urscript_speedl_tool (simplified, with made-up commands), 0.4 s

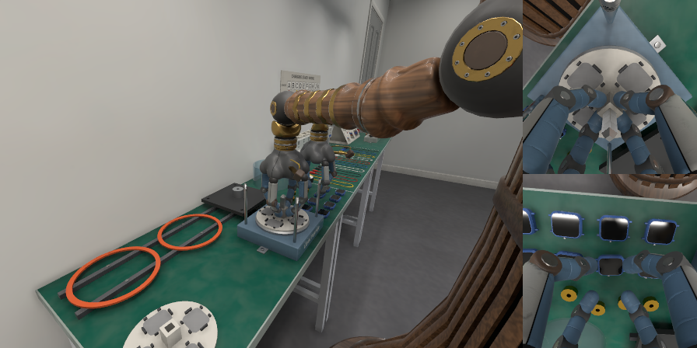R 198 344 802, 0 100 0, -96 0 -28, 53, tips 0 -36 179, 37 0 179, 0 36 179, -36 0 179. L 64 327 607, 0 100 0, -54 0 -84, 19, tips 0 20 178, 20 1 178, 0 -18 178, -18 0 177. Camera 1205, 0 34 94, 100 -1 0

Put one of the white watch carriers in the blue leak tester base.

right: speedl(in_tool([0.004, -0.001, 0.049, 0.00, 0.00, -0.02]), a=5)
right: rq_move(185)
right: set_thumb([0.000, 0.000, 0.000])
right: set_index([0.000, 0.000, 0.000])
right: set_middle([0.000, 0.000, 0.000])
right: set_ring([0.000, 0.000, 0.000])
left: speedl(in_tool([0.000, -0.002, -0.002, 0.00, 0.00, 0.00]), a=5)
left: rq_move(231)
left: set_thumb([0.000, 0.022, 0.010])
left: set_index([0.030, -0.002, 0.017])
left: set_middle([-0.002, -0.028, 0.015])
left: set_ring([-0.028, -0.002, 0.015])
